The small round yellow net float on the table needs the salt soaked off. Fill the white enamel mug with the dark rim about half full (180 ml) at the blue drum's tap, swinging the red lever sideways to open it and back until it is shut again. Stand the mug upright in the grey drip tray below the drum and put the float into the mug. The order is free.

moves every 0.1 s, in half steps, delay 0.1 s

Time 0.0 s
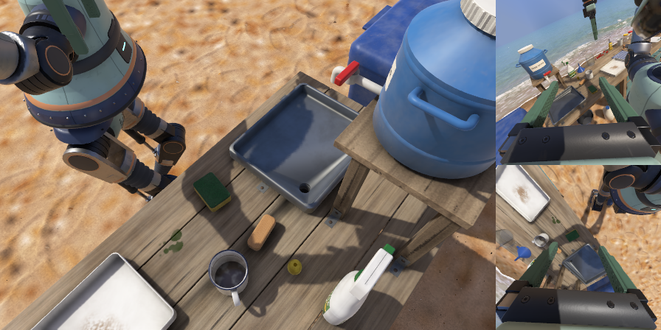C557 R439578366500600500494500600080e377552349 L437568475530526408406524476080e433615560

hold
R501512491499506498500
R501528478498516496500e494522470
R502552458498530494500e494548440
R504574438496544491500e485562433
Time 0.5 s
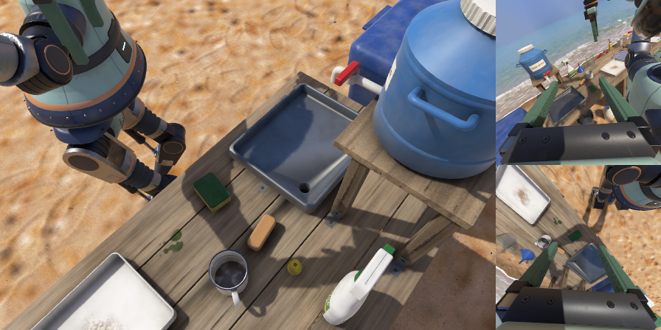C557 R439584362502600499507501600080e376558343 L437568475530526408406524476080e433615560

R505588429497552488500e468564444
R504592427497554488500e461558460
R506592426496558486500e461554469
R509596424496562486500e460550478
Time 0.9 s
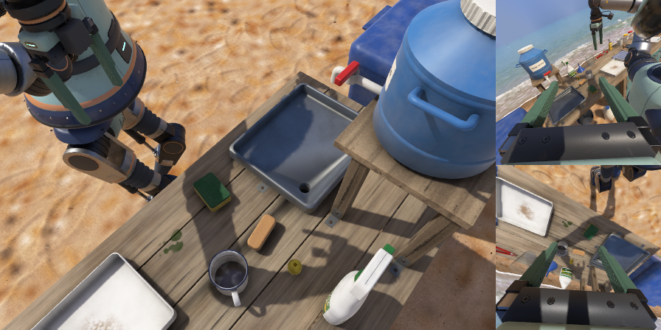C557 R439602347509599495541501591080e370568334 L437568475530526408406524476080e433615560

R513594427499562483500e460540488
R514594429500566480500e460530497
R515594428502570480500e467520503
R518592429504572479500
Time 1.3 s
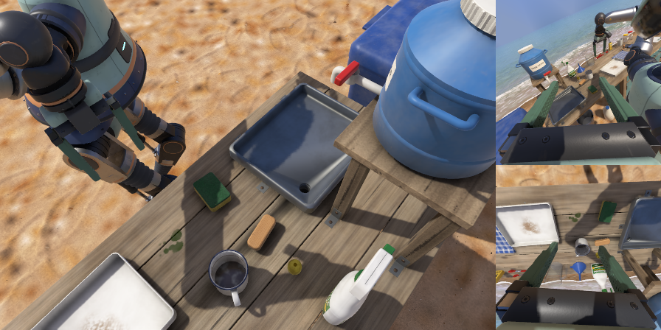C557 R442626329519597487583492555080e360578331 L437568475530526408406524476080e433615560

R524592433504574474500
R526586439505576472500
R529582445509578470500
R534576451513576469493
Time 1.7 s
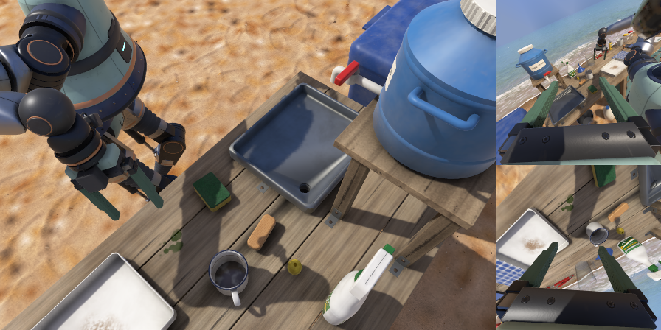C557 R447645315528593478596472502080e359580331 L437568475530526408406524476080e433615560

R537570458514576466500
R537560465515574463488
R542554471519574462500
R545546479519572462494
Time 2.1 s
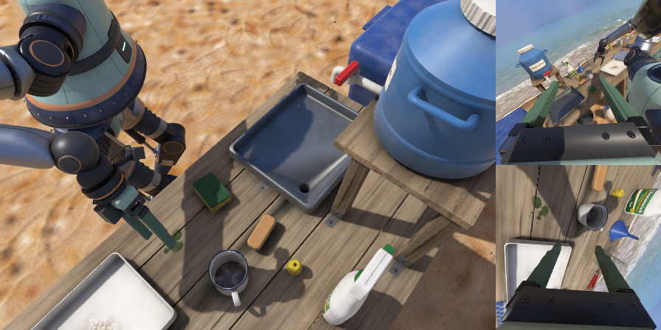C557 R455659307538587469571451449067e365582327 L437568475530526408406524476080e433615560

R551540487522572458500e533546469
R552534495523568456494e531556470
R555526501524568455500e536558472
R558518508526566454493e539558475
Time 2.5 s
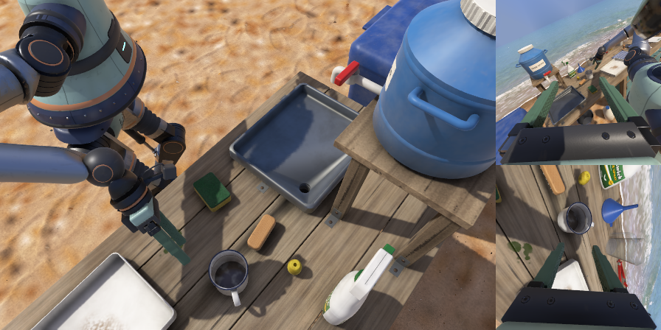C557 R466667306546579461518448416055e373593320 L437568475530526408406524476080e433615560

R561510516527564452500
R564506523528562449495
R562500528529558451500
R561494531529552451500
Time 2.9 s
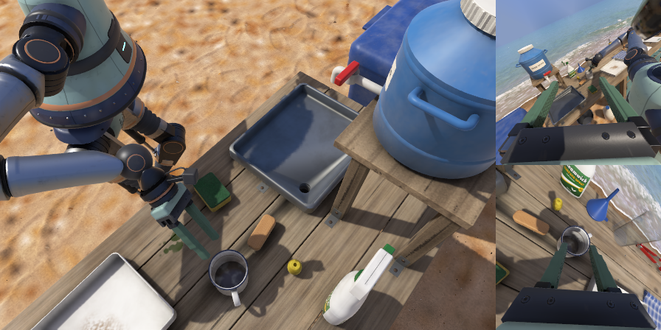C557 R478669309553571453468466412043e380602317 L437568475530526408406524476080e433615560

R548494526522542460500
R534496518517530473500
R520498511511516485500
R506498504504506494497
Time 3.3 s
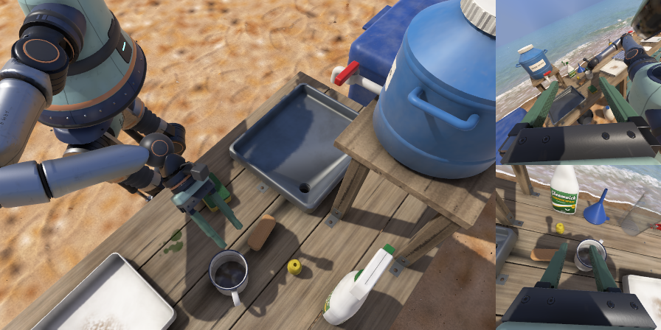C557 R487669314557563448438491422043e392611316 L437568475530526408406524476080e433615560

R500500500
hold
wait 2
R504518490
R510540476500500500497
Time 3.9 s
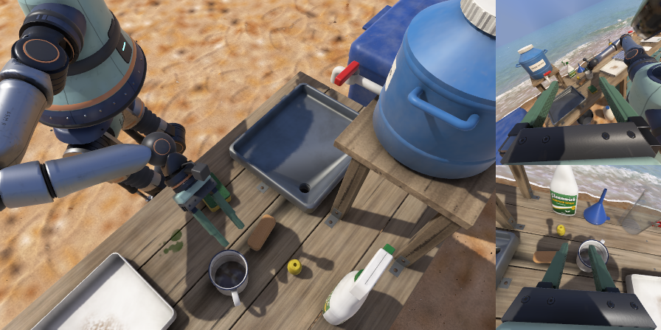C557 R488669314557563447438491422040e393611316 L437568475530526408406524476080e433615560

R517556467
R518564464
R517560473
R512554482
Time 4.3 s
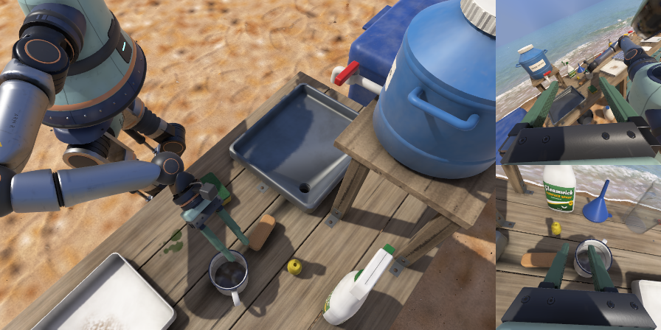C557 R490680308557563447438491422037e395614316 L437568475530526408406524476080e433615560

R509544490
R507536495
R504520498
hold
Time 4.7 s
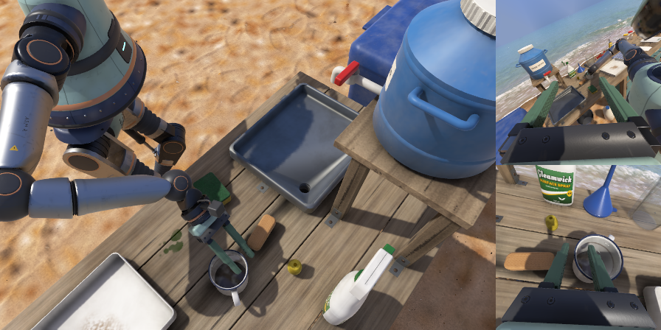C557 R492690305557563447438491422037e400618317 L437568475530526408406524476080e433615560

hold
R500498500500500500492
hold
R500498500500500500492
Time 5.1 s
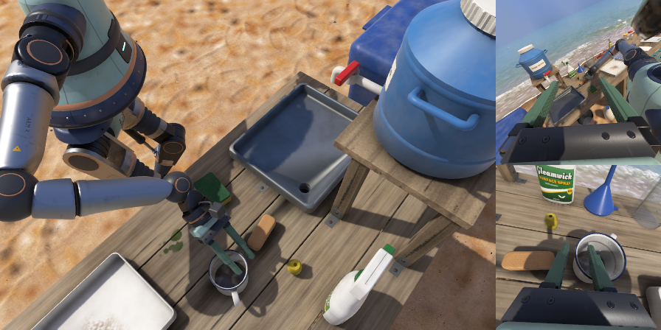C557 R492691305557563447438491422029e400618317 L437568475530526408406524476080e433615560

hold
R500500500500500500492
hold
R500500500500500500494
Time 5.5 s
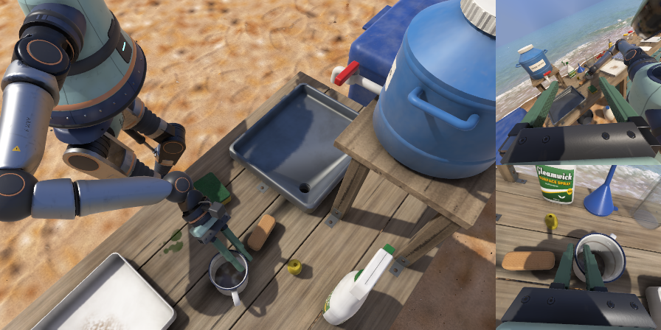C557 R492690305557563447438491422015e400618316 L437568475530526408406524476080e433615560

hold
hold
hold
R501502502501500497495
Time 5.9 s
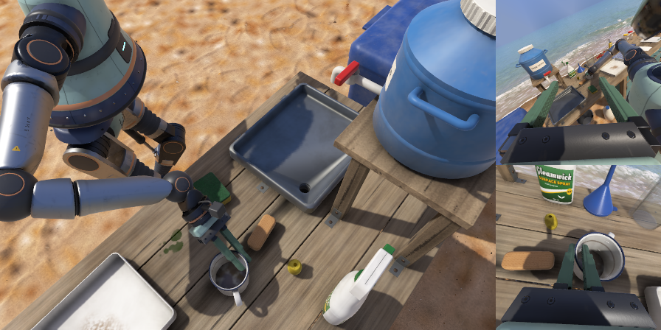C557 R492690305557563447438490422013e400618316 L437568475530526408406524476080e433615560

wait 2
R502504499
hold
R500500500
R498480501
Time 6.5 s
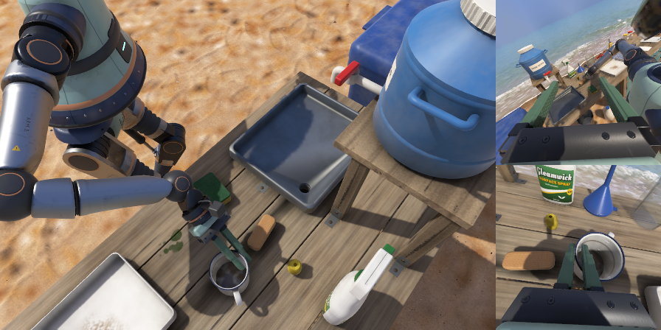C557 R492690305557563447438491422012e400618316 L437568475530526408406524476080e433615560

R498456505
R498430516500496500500
R501418534500490500500
R515432567500480500496
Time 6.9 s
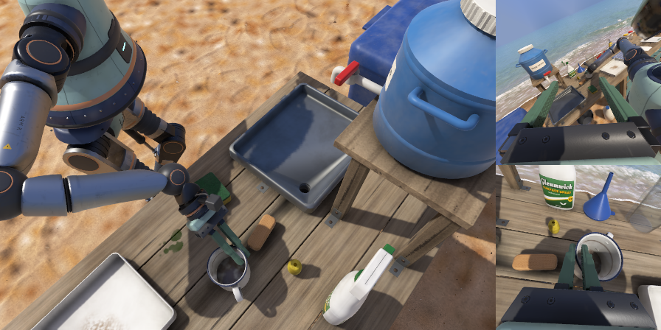C557 R492679308558563449439491421011e395613316 L437568475530526408406524476080e433615560

R530460596500468500500
R540480616499462498500
R545490622499460498500
R545494627498458501500
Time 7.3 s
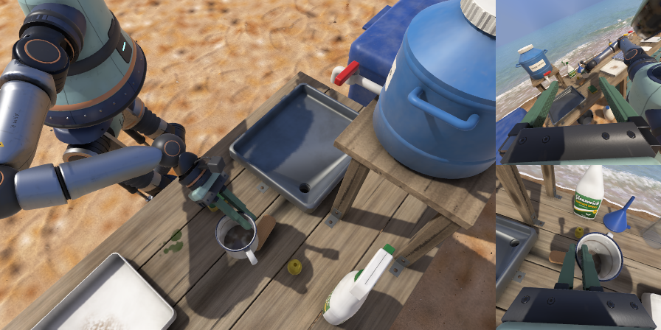C557 R499671329569563464460492409011e400616316 L437568475530526408406524476080e433615560

R544496625498458501500
R545496627499460498500e557528517
R547496621499462498500e561522520
R552498619500464500500
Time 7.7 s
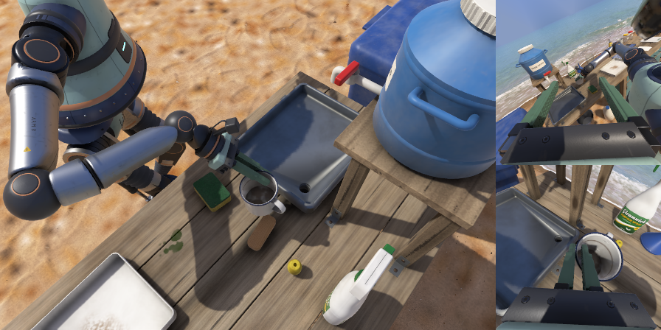C557 R510671356577563486489491401010e413623320 L437568475530526408406524476080e433615560

R557500615500468500500
R564500610500472500500
R569502603500476500500
R577502600499482498500
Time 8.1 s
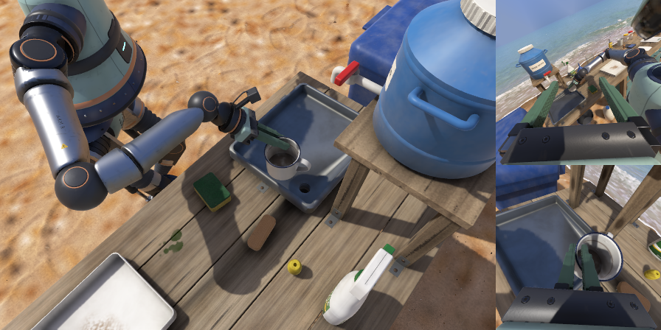C557 R524671381577563504512492401010e430629330 L437568475530526408406524476080e433615560

R580506592499486498500
R574518584500488500500e567512572
R564530571500490500500
R539540542500494500500
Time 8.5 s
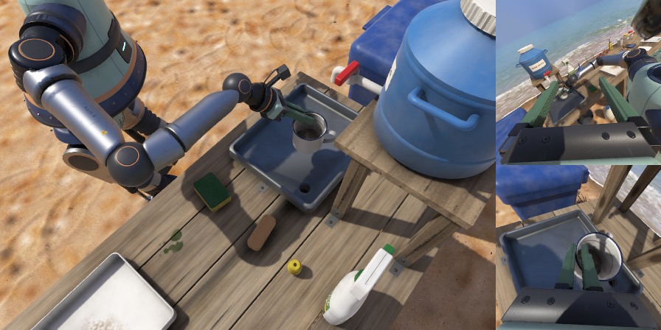C557 R539674398576563512522492403010e443632342 L437568475530526408406524476080e433615560

R515544515
R503530501
hold
hold
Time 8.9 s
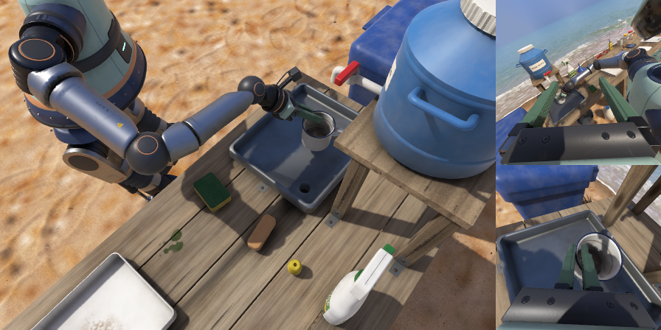C557 R545682404576563514525492404010e447636349 L437568475530526408406524476080e433615560

hold
R499500498
hold
R496506495
R490516491
R489524489
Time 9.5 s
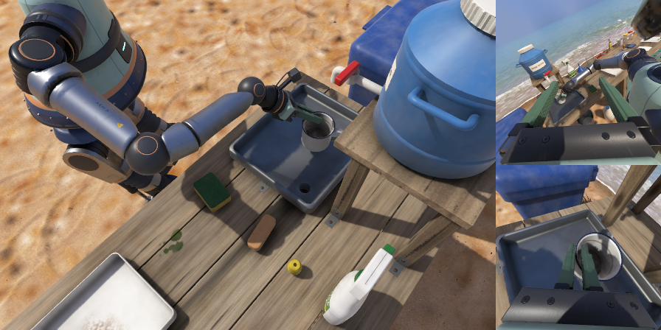C557 R545682403576563514525492403010e446636348 L437568475530526408406524476080e433615560

R492524490499500498500
R495522493
R497518499
R500514500
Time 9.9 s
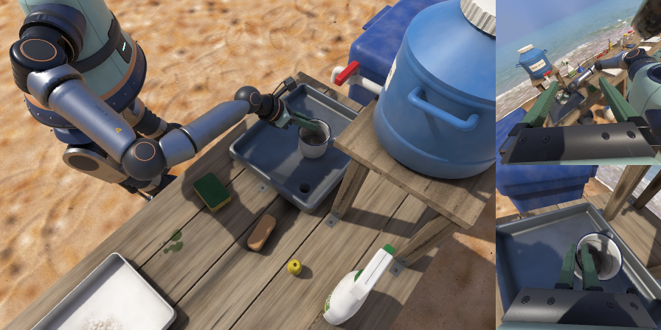C557 R542688401577563514525491404010e444639347 L437568475530526408406524476080e433615560

hold
R500504500501500502526
hold
hold
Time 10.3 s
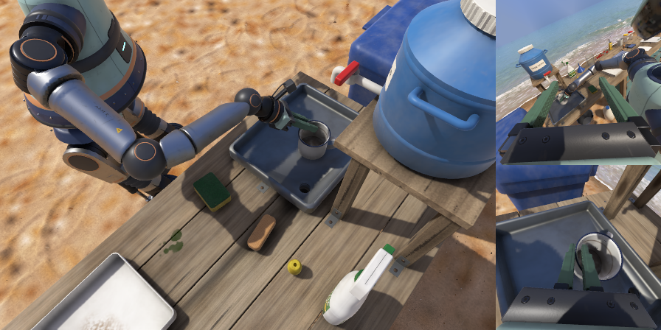C557 R542689401576563514525491404020e444639347 L437568475530526408406524476080e433615560

hold
hold
hold
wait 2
R490484498
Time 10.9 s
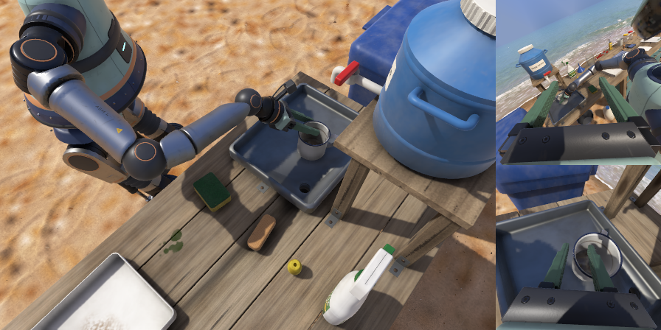C557 R542689402576563514525492404036e444639347 L437568475530526408406524476080e433615560

R478466494
R470448491
R469438487500498500500
R475426476500490500500e477454455
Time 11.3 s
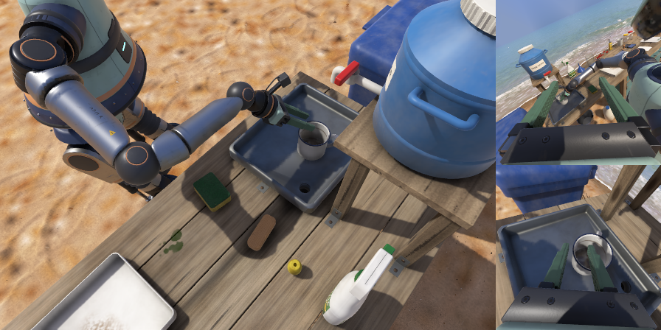C557 R537679400576563515526492404036e441635341 L437568475530526408406524476080e433615560

R480416463501484502500
R482410453502478504500
R485406450502476506500
R489406448504476505500
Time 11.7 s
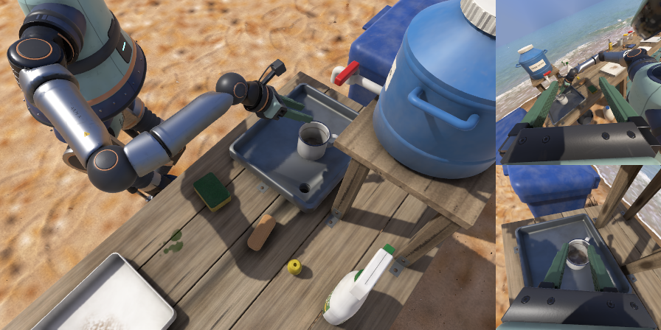C557 R533659391572564526539494408036e434623331 L437568475530526408406524476080e433615560

R489404448504474505500
R487404449504474505500
R488402451503474503500
R497402456503474501500
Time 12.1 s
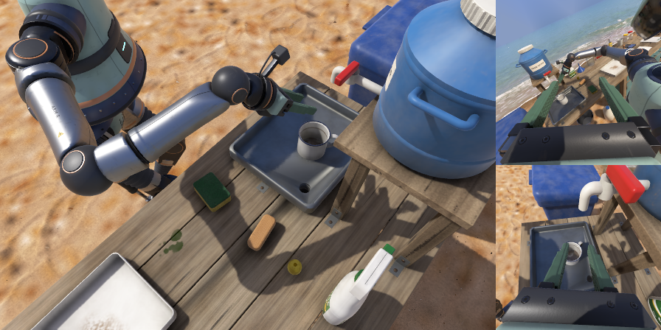C557 R531637379564565541555498417036e429616327 L437568475530526408406524476080e433615560

R508400462506474498503
R523400471507474495500
R530408479507476495500
R528428488507480495500
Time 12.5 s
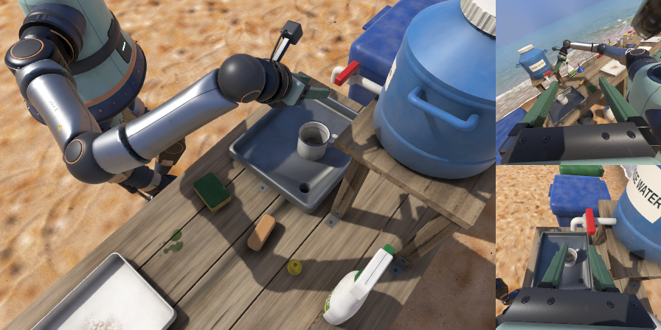C557 R535616372557560556570500429039e437610333 L437568475530526408406524476080e433615560

R521456493504488494500
R514478496503496497500
hold
hold
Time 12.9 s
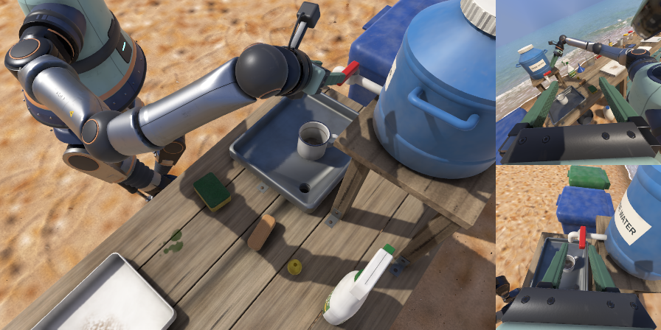C557 R537610371555557561574500433039e442607338 L437568475530526408406524476080e433615560

hold
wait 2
R509512507
R521524515
R531532522
